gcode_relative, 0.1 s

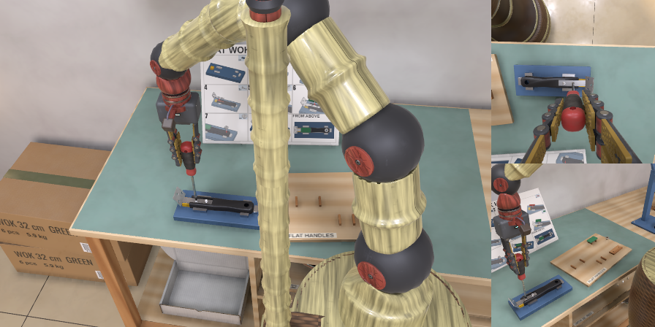R 389 463 208, 0 0 -100, -3 100 0, 31. Camera -504 127 1080, 70 15 -70, 15 -99 -6

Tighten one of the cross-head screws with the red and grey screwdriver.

G91 G1 X0.3 Y0.1 Z0.4 A0.1 B0.2 C-11.8 S0.0
